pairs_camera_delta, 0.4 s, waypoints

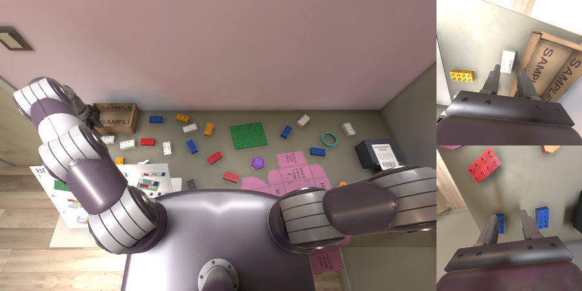R 642 238 742, -1 45 89, 2 -89 45, 48. L -522 -65 884, 0 45 89, -9 -89 45, 38. Base. Head 0 63. Camera 846, 0 -45 -89

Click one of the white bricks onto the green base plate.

R: position x=+43 y=+54 z=-4 rotation rx=-0.6 ry=+5.1 rz=+9.3 | L: position x=+0 y=-1 z=+1 rotation rx=+0.1 ry=-0.2 rz=+0.0 | base forward=+0 left=+0 turn_left=+0.0
